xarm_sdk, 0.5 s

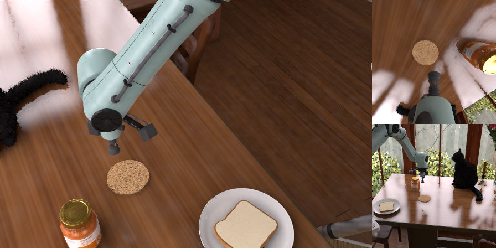R 870 143 134, 1 0 -100, 0 100 0, 40. Camera 582 634 793, 18 -67 -72, -96 -27 1
arm.set_servo_cartesian([870.3, 142.7, 133.7, 179.9, 0.3, -179.9])
arm.set_gripper_position(850)

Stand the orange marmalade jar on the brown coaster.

arm.set_servo_cartesian([888.5, 245.4, 150.4, 179.9, 0.2, -180.0])
